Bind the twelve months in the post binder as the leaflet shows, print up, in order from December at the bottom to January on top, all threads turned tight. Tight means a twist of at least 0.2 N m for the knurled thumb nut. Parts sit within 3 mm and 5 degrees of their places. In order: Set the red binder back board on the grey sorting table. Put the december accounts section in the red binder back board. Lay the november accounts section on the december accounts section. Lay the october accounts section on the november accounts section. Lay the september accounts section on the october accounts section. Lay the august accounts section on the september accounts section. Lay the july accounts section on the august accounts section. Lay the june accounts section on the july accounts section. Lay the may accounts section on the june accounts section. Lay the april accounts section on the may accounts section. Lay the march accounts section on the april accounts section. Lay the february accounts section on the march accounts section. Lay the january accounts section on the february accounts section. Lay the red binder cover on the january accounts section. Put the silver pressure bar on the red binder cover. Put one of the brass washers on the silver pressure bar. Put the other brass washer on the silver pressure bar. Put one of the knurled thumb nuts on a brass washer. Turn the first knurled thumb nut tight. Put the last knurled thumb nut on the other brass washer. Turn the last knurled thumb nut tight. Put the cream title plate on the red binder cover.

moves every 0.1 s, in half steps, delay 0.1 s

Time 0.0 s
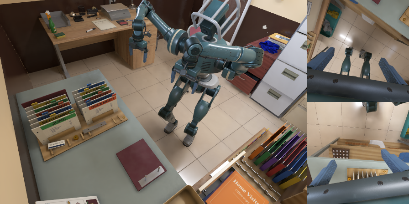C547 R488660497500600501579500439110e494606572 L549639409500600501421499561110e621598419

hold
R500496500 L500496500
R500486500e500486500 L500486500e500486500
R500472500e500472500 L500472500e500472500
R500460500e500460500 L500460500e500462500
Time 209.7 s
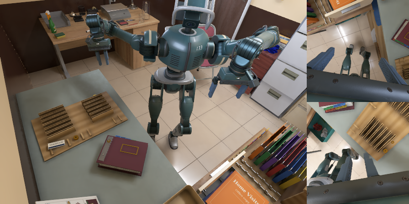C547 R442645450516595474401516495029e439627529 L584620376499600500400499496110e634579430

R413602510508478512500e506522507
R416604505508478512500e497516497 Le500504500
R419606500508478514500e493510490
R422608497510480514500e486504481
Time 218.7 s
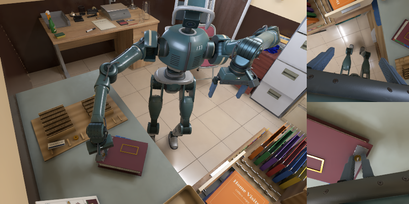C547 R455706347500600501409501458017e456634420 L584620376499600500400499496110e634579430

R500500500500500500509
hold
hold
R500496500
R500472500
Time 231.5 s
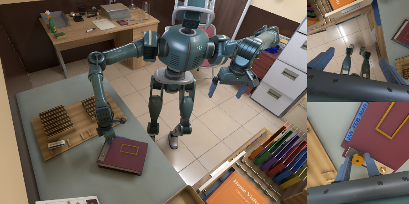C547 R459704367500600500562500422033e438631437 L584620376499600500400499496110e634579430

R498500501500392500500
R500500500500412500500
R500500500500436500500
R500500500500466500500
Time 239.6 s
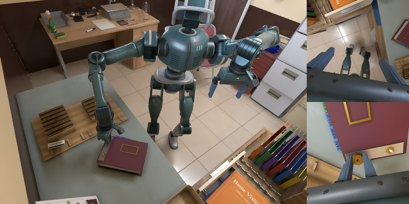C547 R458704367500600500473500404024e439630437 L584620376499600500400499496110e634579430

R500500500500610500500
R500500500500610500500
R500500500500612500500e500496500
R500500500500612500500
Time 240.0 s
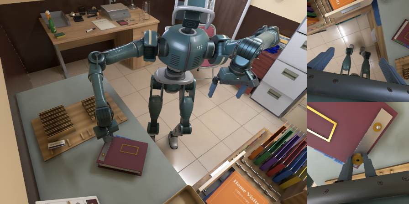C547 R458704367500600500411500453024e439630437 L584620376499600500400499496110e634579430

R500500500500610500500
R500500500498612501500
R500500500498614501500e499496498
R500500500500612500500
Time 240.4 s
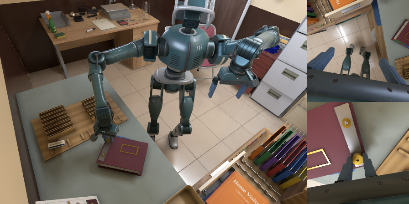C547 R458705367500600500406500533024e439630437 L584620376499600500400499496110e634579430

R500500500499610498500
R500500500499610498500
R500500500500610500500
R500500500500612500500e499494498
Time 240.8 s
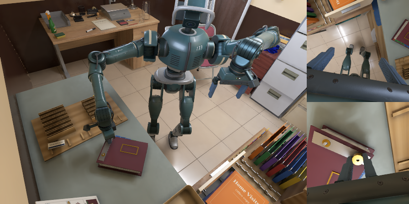C547 R458705367500600500459500591024e439630437 L584620376499600500400499496110e634579430

R500500500500612500500
R500500500500608500500
R500500500498588501500
R500500500498562501510
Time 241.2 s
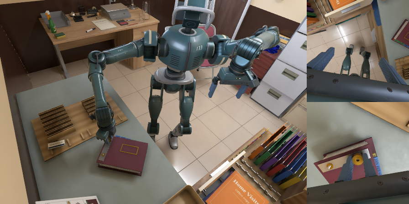C547 R458705367500600501538499592024e439629436 L584620376499600500400499496110e634579430

R500500500500514500509
R500500500500464500500
R500500500500424500500e498496499
R500500500500400500500
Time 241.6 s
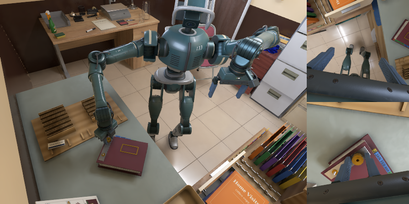C547 R458705367500600501551499586033e439629437 L584620376499600500400499496110e634579430

R502500499500392500500
R500502500500390500500
R500500500500388500500
R500498500500388500500
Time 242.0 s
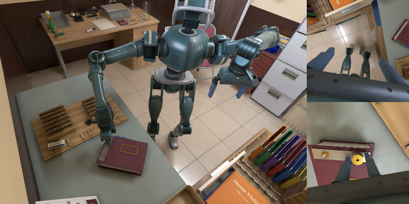C547 R459705367501600501478500597033e439630437 L584620376499600500400499496110e634579430

R500500500500388500500e499494498
R500502500500388500500
R499500498498388501500
R500500500500388500500
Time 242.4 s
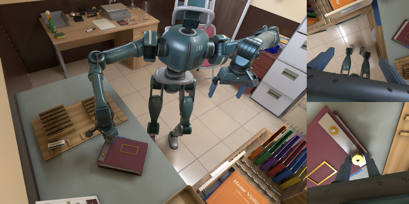C547 R459705367501600500413500550033e439629436 L584620376499600500400499496110e634579430

R500500500500388500500
R500500500500390500500
R498500501500388500500
R500500500500388500500e499496502
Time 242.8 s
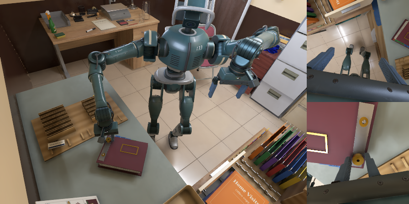C547 R458705367501600500404501471033e439630437 L584620376499600500400499496110e634579430

R500500500500390500500
R502500499500388500500
R500500500501388502500
R500500500500390500500
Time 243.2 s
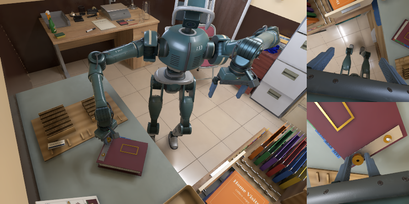C547 R459705367501600500457500410033e439630437 L584620376499600500400499496110e634579430

R500500500500388500500
R498500501500388500500e499496502
R500500500500390500500
R500500500500388500500
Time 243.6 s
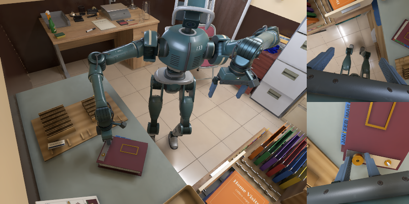C547 R458705367501600500536500407033e438631437 L584620376499600500400499496110e634579430

R500500500501390502500
R500500500501392502500
R500500500500412500500
R500500500500436500500
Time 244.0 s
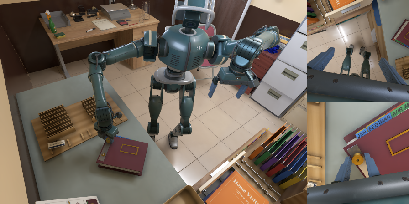C547 R458705367500600500592500462033e438631437 L584620376499600500400499496110e634579430

R500500500500466500500
R500500500500488500500
hold
hold
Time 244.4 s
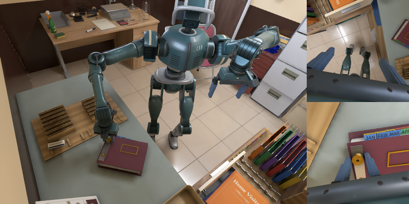C547 R458705367500600500600500491033e438631437 L584620376499600500400499496110e634579430

R500500500500524500485e500492500
R500500500500550500500
R500500500500578500500
R500500500500598500500
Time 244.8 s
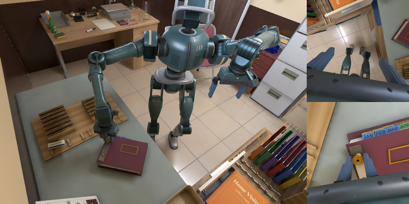C547 R458705367500600500597500474026e438630437 L584620376499600500400499496110e634579430

R500500500500608500500
R500500500499610498500
R500500500499612498500e499494498
R500500500500612500500
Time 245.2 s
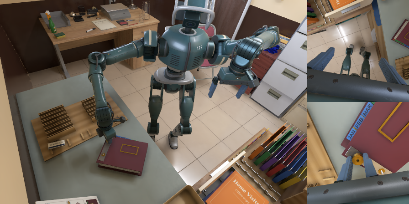C547 R458705367500600500552500415026e438631437 L584620376499600500400499496110e634579430

R500500500500612500500
R500500500500612500500
R500500500500612500500
R500500500498612501500
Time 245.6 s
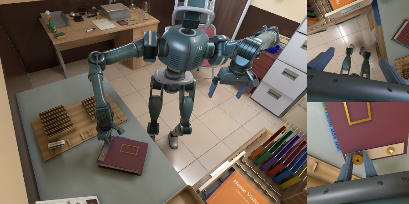C547 R458705367500600500473501404026e439630437 L584620376499600500400499496110e634579430

R500500500498612501500e499492498
R500500500500612500500
R500500500500612500500
R500500500500610500500
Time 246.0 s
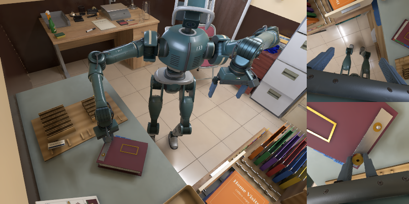C547 R458705367500600500411500454026e439629437 L584620376499600500400499496110e634579430

R500500500500612500500
R500500500498612501500
R500500500498612501500
R500500500500610500500e500496500
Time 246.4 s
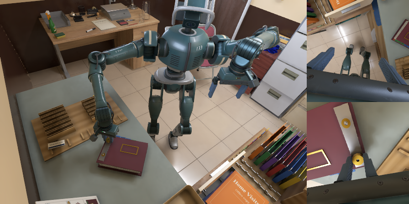C547 R458705367500600500406500534026e439630437 L584620376499600500400499496110e634579430

R500500500499612498500
R500500500499612498500
R500500500499612498500
R500500500500612500500e499494498
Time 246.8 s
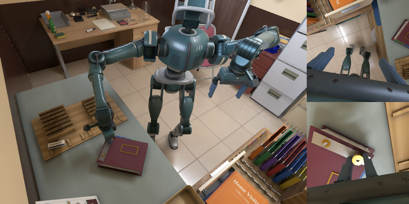C547 R458705367500600500460500592026e439630437 L584620376499600500400499496110e634579430

R500500500500612500500
R500500500500608500500
R500500500500588500500
R500500500500560500510
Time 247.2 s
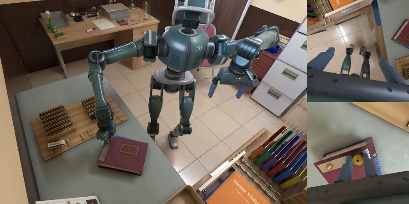C547 R458705367500600500539499592026e439629436 L584620376499600500400499496110e634579430

R500500500500512500507
R500500500500466500500
R500500500500426500500
R500500500500402500500e499496498
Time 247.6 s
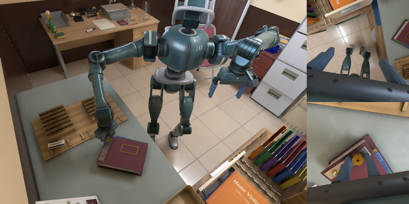C547 R458705367500600501551499586033e439629436 L584620376499600500400499496110e634579430

R500500500500390500500
R502498499500390500500
R500500500500388500500
R500500500500388500500
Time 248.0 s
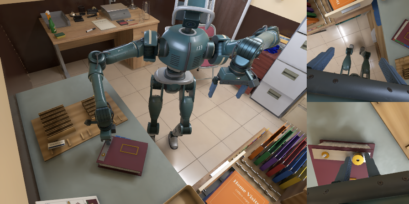C547 R459705367500600501477500597033e439629436 L584620376499600500400499496110e634579430

R500500500500388500500
R500502500500388500500e499494498
R500500500500390500500
R500498500500390500500
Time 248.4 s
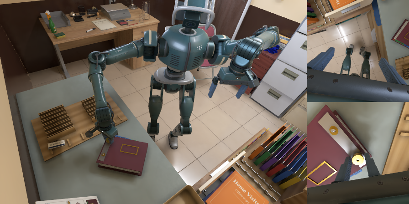C547 R458705367501600501413500550033e439630437 L584620376499600500400499496110e634579430

R500500500500388500500
R500502500500388500500
R500500500500388500500
R500500500500388500500
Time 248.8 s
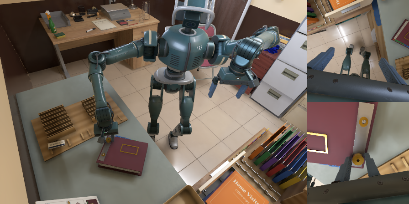C547 R459705367500600500404501471033e439630437 L584620376499600500400499496110e634579430

R500500500500388500500
R500500500500388500500e499496502
R500500500500388500500
R500500500500388500500
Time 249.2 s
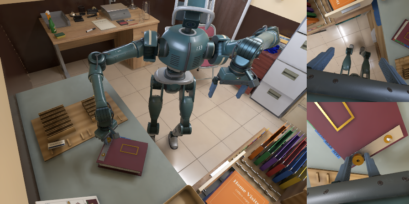C547 R458705367500600500456500410033e439630437 L584620376499600500400499496110e634579430

R500500500500390500500
R500500500500388500500
R500500500500388500500
R500500500500388500500e500496500
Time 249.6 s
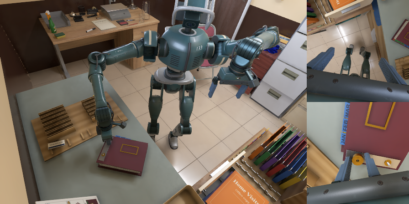C547 R459705367501600500535500406033e438631437 L584620376499600500400499496110e634579430

R498500501501390502500
R500500500501392502500
R500500500500410500500
R500500500500434500500
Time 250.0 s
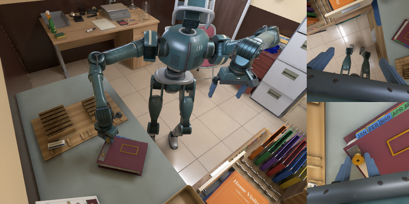C547 R458705367500600500592500461033e439631437 L584620376499600500400499496110e634579430

R500500500500466500500
R500500500500488500500
hold
hold
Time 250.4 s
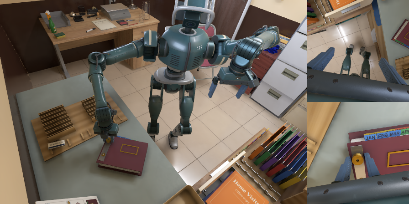C547 R458705367500600500600500491033e438631437 L584620376499600500400499496110e634579430

R500500500500524500485
R500500500500550500500
R500502500500578500500
R500502500500600500500e500494500
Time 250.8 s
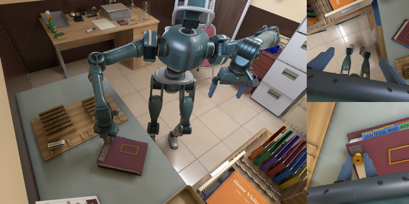C547 R458705367500600500597500474025e438631437 L584620376499600500400499496110e634579430

R500502500500610500500
R500502500499612498500
R500502500499612498500
R500502500499610498500
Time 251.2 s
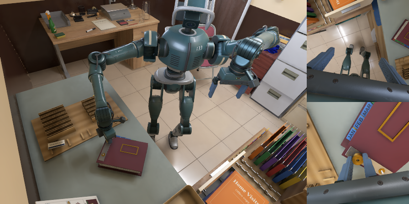C547 R458705367500600500552500414024e439631437 L584620376499600500400499496110e634579430

R502502499500610500500e501494498
R502502499500612500500
R502502499499612498500
R500502500498612501500
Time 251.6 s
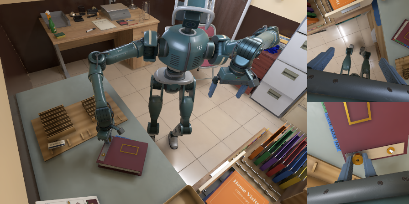C547 R458705367500600500473501404024e439630437 L584620376499600500400499496110e634579430

R500502500498612501500
R500500500500610500500
R502500499500612500500e500494500
R502500499498612501500
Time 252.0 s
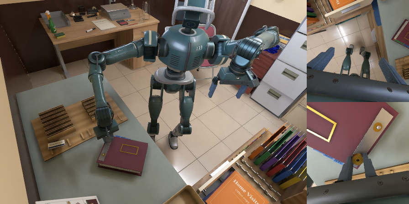C547 R458705367500600501412500453024e439631437 L584620376499600500400499496110e634579430

R500502500498612501500
R500502500500612500500
R500500500499612498500
R500500500499612498500e499494498
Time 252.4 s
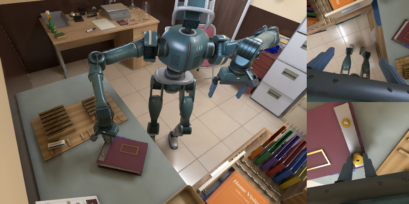C547 R458705367500600500406500533024e439630437 L584620376499600500400499496110e634579430

R500500500500610500500
R500500500500612500500
R500500500498612501500
R500500500498610501500
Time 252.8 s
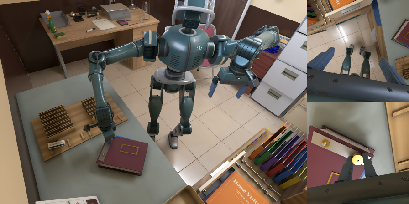C547 R458705367500600501460500592024e439629436 L584620376499600500400499496110e634579430

R500500500499612498500
R500500500499608498500e499494498
R500500500500588500500
R500500500500562500510
